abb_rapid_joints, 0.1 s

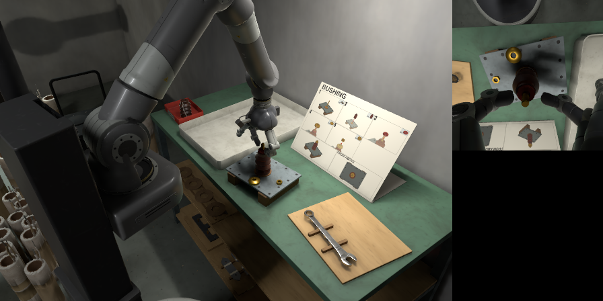R joints 9 41 14 109 -26 38 -66, 577 15 155, 0 0 -100, 32 95 0, 44, tips 0 -35 158, 30 120 161, 0 33 160, -30 118 163. Torso joints 888. Base. Camera -218 -651 885, 56 60 -58, 70 -71 -6
MoveAbsJ [9.4,40.6,13.5,108.8,-26.3,37.7,-65.9], vmax, fine, tool0;
g_MoveTo 44.2;
Set_thumb [0.0,-34.9,157.7];
Set_index [30.3,119.5,161.1];
Set_middle [0.0,32.6,160.3];
Set_ring [-30.3,118.2,162.7];
Set_torso [888.3];
Set_base [0.0,0.0,0.0];

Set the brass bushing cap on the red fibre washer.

g_MoveTo 45.0;
Set_thumb [0.0,-35.9,158.5];
Set_index [30.3,124.0,157.5];
Set_middle [0.0,32.9,160.2];
Set_ring [-30.3,123.5,157.7];
